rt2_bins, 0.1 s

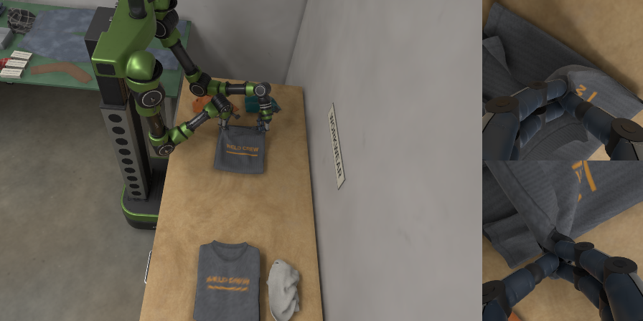R 409 3 945, 0 -7 -100, -43 -90 7, 0, tips 0 -12 144, 12 1 145, -12 0 146. L 619 1 946, 0 -7 -100, 45 -89 6, 0, tips 0 6 145, 12 -5 147, -12 -5 147. Base. Camera 376 -1245 2432, 7 57 -82, 99 2 10

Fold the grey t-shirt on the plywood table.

0 128 133 122 126 128 129 255 128 128 128 128 128 128 128 128 128 128 133 122 125 128 128 255 128 128 128 128 128 128 128 128 128 128 128 128
